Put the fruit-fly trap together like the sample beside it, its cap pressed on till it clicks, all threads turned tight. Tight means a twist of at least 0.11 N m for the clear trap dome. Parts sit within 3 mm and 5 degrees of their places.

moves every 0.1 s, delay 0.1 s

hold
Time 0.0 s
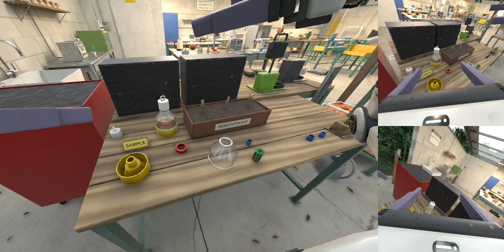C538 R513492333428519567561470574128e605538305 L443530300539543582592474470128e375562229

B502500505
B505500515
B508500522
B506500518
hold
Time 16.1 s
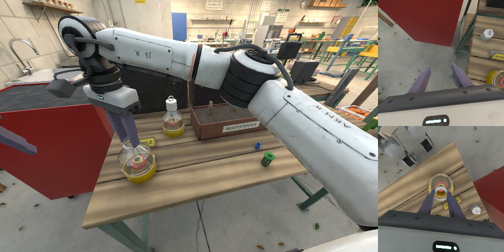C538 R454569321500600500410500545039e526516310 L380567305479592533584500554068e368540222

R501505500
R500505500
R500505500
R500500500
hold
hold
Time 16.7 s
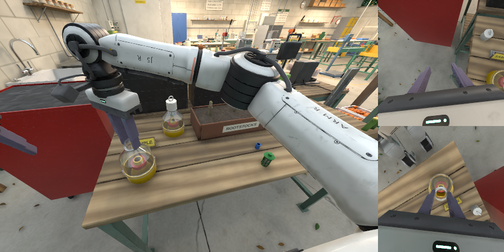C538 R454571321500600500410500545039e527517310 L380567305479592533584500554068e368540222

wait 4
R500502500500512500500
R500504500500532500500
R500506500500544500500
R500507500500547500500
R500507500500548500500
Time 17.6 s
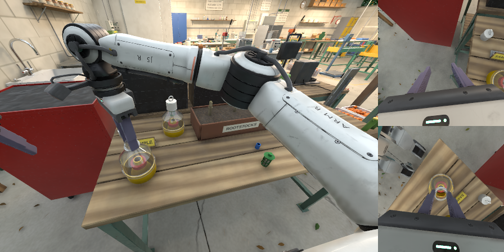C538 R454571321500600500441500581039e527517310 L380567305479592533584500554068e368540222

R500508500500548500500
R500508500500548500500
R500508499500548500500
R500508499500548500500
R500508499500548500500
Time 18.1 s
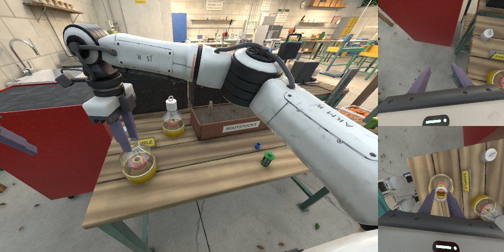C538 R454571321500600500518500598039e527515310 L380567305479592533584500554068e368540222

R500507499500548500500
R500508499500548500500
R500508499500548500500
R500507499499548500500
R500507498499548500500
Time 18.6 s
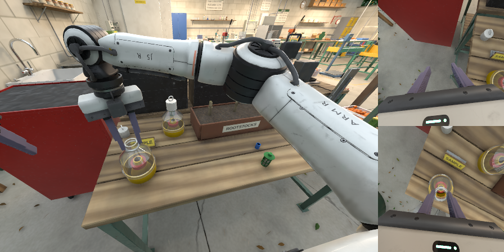C538 R454571321500600501592500539039e528513310 L380567305479592533584500554068e368540222

R500508498499547500500
R500507498499547500500
R499507498499548500500
R499507498499548501500
R499508499500547501500
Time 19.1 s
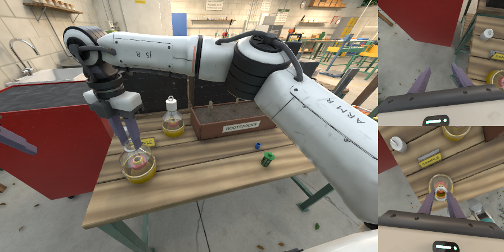C538 R454572321500600501588500453039e528511309 L380567305479592533584500554068e368540222

R500507500500533500500
hold
R500506500499503500500
hold
R500500501500500500500
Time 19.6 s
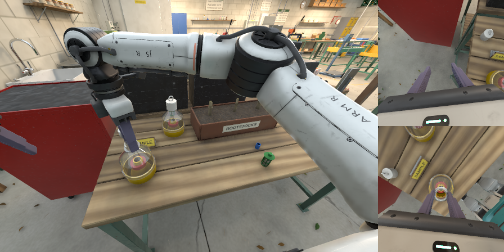C538 R454572321500600501565501424039e528510309 L380567305479592533584500554068e368540222

R500499500
R500498500500501500517
hold
hold
hold
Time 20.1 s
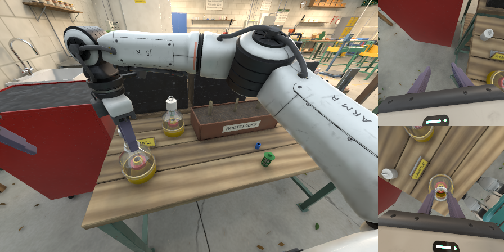C538 R454572321500600501565501424039e528509308 L380567305479592533584500554068e368540222

R500499500
hold
hold
hold
R502492500
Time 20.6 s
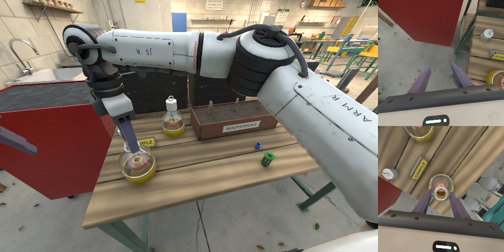C538 R454571321500600501565501424056e528509308 L380567305479592533584500554068e368540222

R507483501501499502497
R522483503505497505500
R538488504507494506500
R547492504508493505500
R550495504508493503500
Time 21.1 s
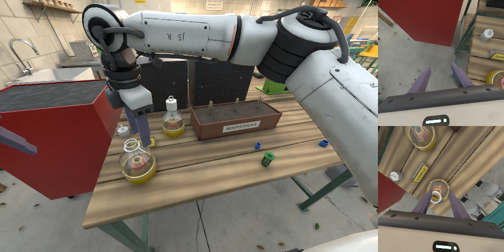C538 R468564322491599510570514430053e549504312 L380567305479592533584500554068e368540222

R552498504507493502496
R553499504507493500494
R553501504507493498500
R552502504507493497500
R553502504506493496500
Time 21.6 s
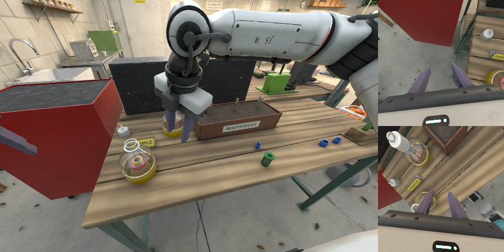C538 R497564325487596523578524442047e580505310 L380567305479592533584500554068e368540222

R554503504505494494496
R554504504504494492500
R553505503503493491500e538508482
R554505503502493491500
R554506503501493490495
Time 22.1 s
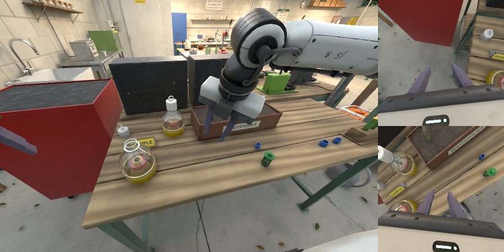C538 R526566327496595530587518455043e603511301 L380567305479592533584500554068e368540222

R554507502499493489500
R554508502499493489500
R553510503500493492500
R552512503501493494500
R551513503502493495500
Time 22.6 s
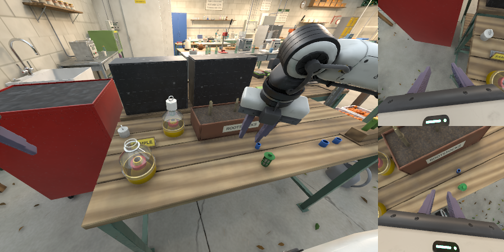C538 R555571328506595530594504467038e621523287 L380567305479592533584500554068e368540222

R549516503503493496497
R543522503504493497497
R536526503504493497497
R523526502502495498500
R510522501501497499500
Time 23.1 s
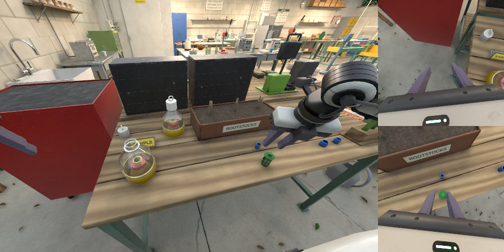C538 R576583330507593536598501479035e633538266 L380567305479592533584500554068e368540222

R502512500
R500504500
hold
hold
hold
R500506500
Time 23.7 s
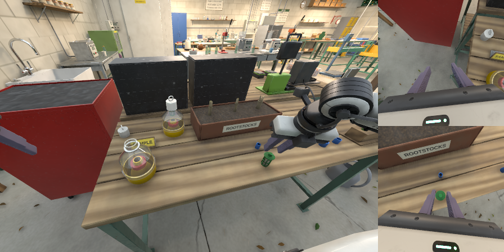C538 R577586330507593537598500481035e634538264 L380567305479592533584500554068e368540222

R500512500
R500514499
R500511500
R500506500
hold
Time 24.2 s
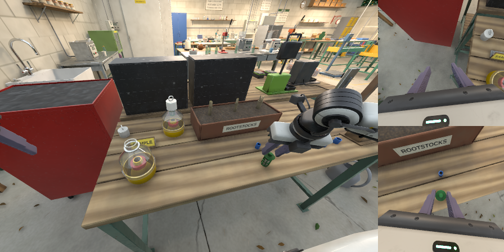C538 R577591330507593537598500481035e634539263 L380567305479592533584500554068e368540222

hold
R500500500500500500475
hold
hold
hold
R500500500500500500496
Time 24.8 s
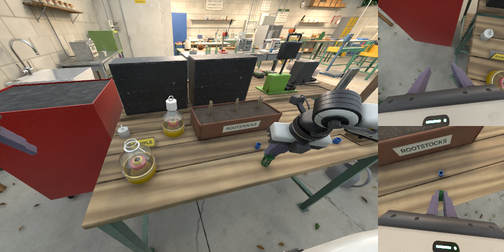C538 R577591330507593537598500481013e634539263 L380567305479592533584500554068e368540222

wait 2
R498491500
R495481499500498500500
R483472499500493500500
R470467498500489500500
R459468497500487500500
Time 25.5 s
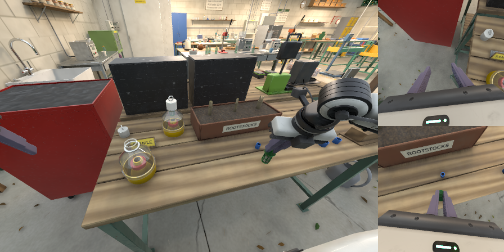C538 R573584329505593537599501485013e633537267 L380567305479592533584500554068e368540222

R453472496500486500500e482473535
R449476495500485500500e478468535
R447478495500485500500
R446481495500485500500
R446482495500485501500
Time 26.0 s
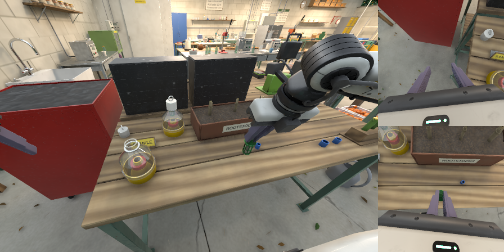C538 R545568327496593538599499514013e618519289 L380567305479592532584500554068e368540222

R446483495500485501500
R445484495500486501500e463473524
R445485495500486501500
R445485494500485501500
R445486494500485501500
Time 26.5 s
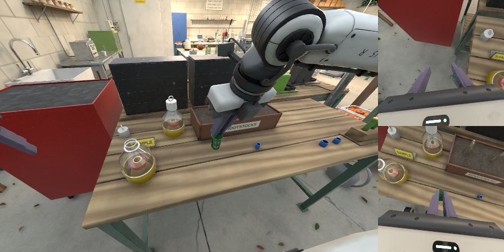C538 R518560324486593535593499538013e602508301 L380567305479592533584500554068e368540222

R445487494500485501500
R444488495500485501500e456487512
R444488495500486501500e456488509
R445490494500486500500e455491507
R445491494501485501500
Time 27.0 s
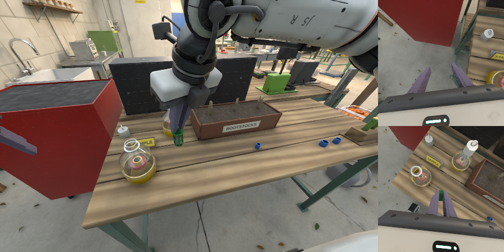C538 R485552320476593529577500564013e572499309 L380567305479592532584500554068e368540222

R447493494501486501500
R452495495500488501500
R463499497500491501500
R476502498501494501500
R489501499501497501500
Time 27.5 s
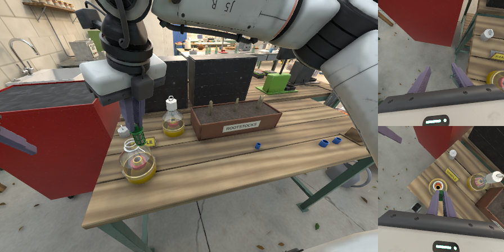C538 R461550318471593523562500578013e555499310 L380567305479592532584500554068e369540222

R497500500
hold
hold
hold
R494501504
R488501508
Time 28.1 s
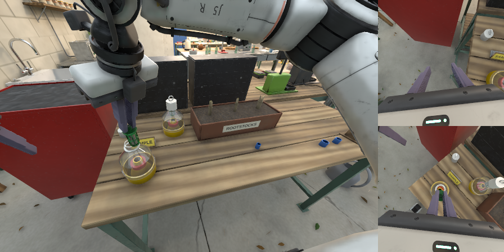C538 R458550317470592523560500580013e551499310 L380567305479592533584500554068e368540222

R486503510
R489505509
R494508505
R498510502
R500513500
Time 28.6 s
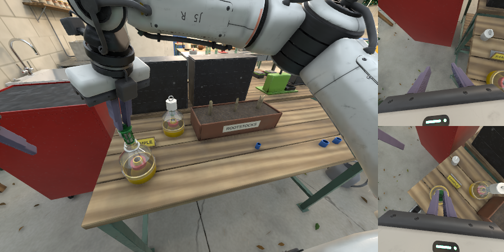C538 R452553321470593523560500580013e547502311 L380567305479592533584500554068e368540222

R500516500
R500520500
R500522500
R500519500
R500514500500500500515
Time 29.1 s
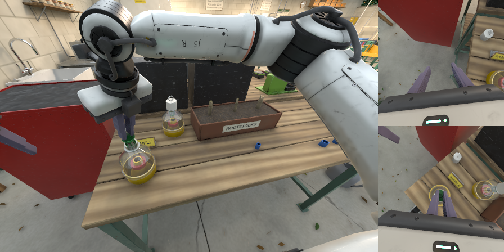C538 R452563321470592523560500580013e548506313 L380567305479592533584500554068e368540222

R500508500
hold
hold
hold
hold
hold
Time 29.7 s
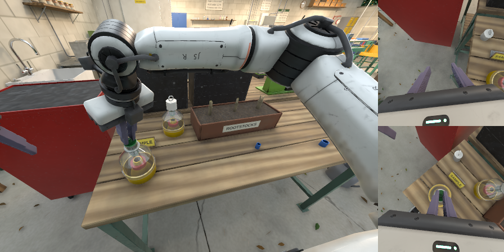C538 R452566321470593523560500580014e548507313 L380567305479592533584500554068e368540222

hold
hold
hold
R502490500 L505501510500502500500
R505480502500502500500 L512503521500503500500
R517474509500505500500 L518505533501505500500
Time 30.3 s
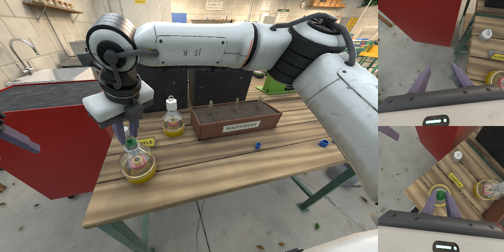C538 R453562322470592524561500579028e548505313 L383568310480592533585500552068e370540226

R530473515500508500500e525486496 L523506542501507501500
R540475519500510500500e533487496 L526507547501508501500
R544479521500511500500 L527507549502508500503
R546482521500511500500 L526508549502508500500
R546483521500510500500 L526509549502508501500
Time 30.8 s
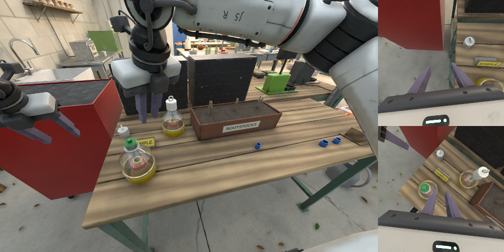C538 R474549332474592529574500567028e566500311 L396572334485592537592500539070e379541247

R545484521500510500500 L527510549502509501500
R542486520500510500500 L527511549502509501500
R533490516500508499500 L526512549502508500500
R524493511500505499500 L525514548502508500500
R513497506 L524518545502508501500
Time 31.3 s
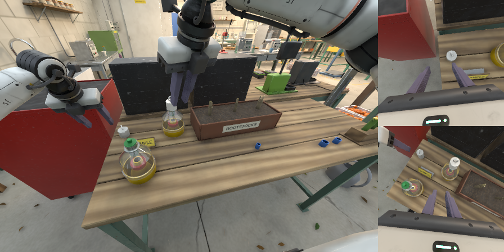C538 R494542341479592532584500555028e580501308 L410578361490591540597500524071e395541266

R504499502500501500500 L521522540503508501500
L514524527502505500500
L506523512501502500500
L501513504501501500500
L499504501
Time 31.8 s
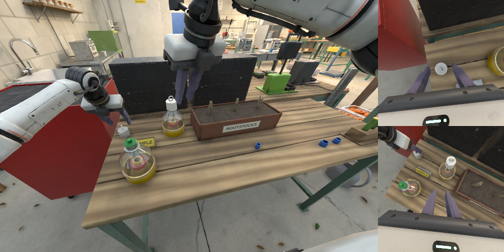C538 R495542342479592533584500554028e581501308 L417589373493590542599500516071e406543272

hold
hold
L499509500
L499519501
L499526501
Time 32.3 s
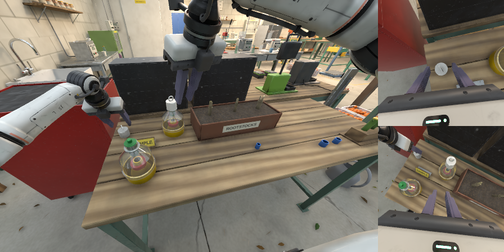C538 R495542342479592533584500554028e581501308 L416593373493590543599500516071e405546272

L499528501
L499524500
L499517500
L499508500
L500503500
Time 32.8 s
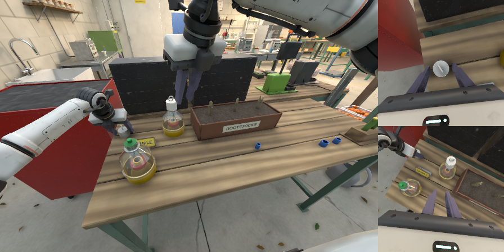C538 R495542342479592533584500554028e581501308 L416604373493590543599500516071e405550271

hold
L500500500500500500467
hold
hold
hold
hold
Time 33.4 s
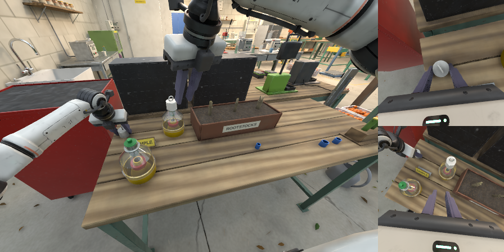C538 R495542342479592533584500554028e581501308 L416604373493590543599500516048e405551271

hold
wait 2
L501491499
L502480497500501500500
L506468491500502500500
L511460483500504500500
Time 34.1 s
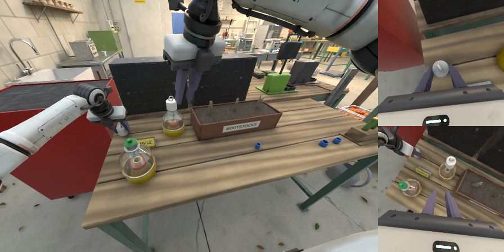C538 R495542342479592533584500554028e581501308 L417596371493590543599500515047e403548270

L515459474500504500500
L519460468500504500500
L522464463499505499500
L523466461499505499500
L524469460499504500500
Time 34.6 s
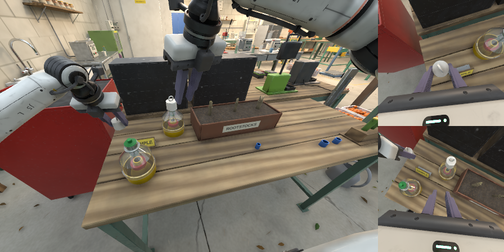C538 R495542342479592532584500554028e581501308 L428575354497590544600500506047e393542264

L525471459499504500500
L526472458498505500500
L526474457498505500500e494487496
L527477456499504499500e492480492
L527481455499504499500e492472490
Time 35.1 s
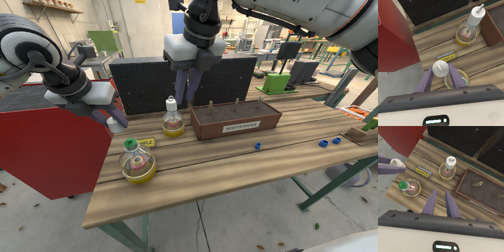C538 R495542342479592533584500554028e581501308 L442561331500590544600500499047e389535260

L526486456499505500500e493473490
L524493460499504500500e495477491
L518503471498503499500
L511510482498502499500
L506509492
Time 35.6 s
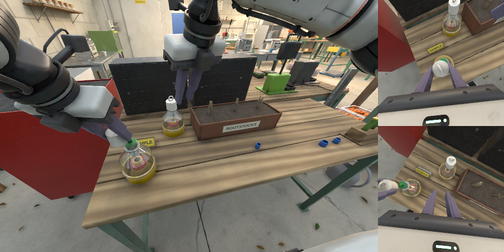C538 R495542342479592533584500554028e581501308 L452558313503590543600500492047e386526256

hold
hold
hold
hold
L501501505507500500500
L502503511514500499500
